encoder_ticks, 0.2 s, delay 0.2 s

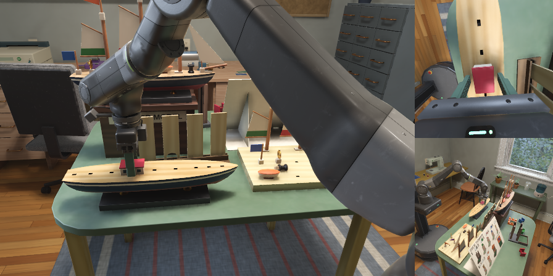R joints -39 65 54 1 62 -48, 597 365 113, 0 0 -100, 100 -6 0, 62. Torso joints 511. Base. Camera -97 303 524, 88 -18 -44, -19 -98 2
1605,2783,2661,2056,2754,1501,62,511,0,0,2048

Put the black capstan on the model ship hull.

1615,2751,2670,2045,2789,1556,62,511,0,0,2048
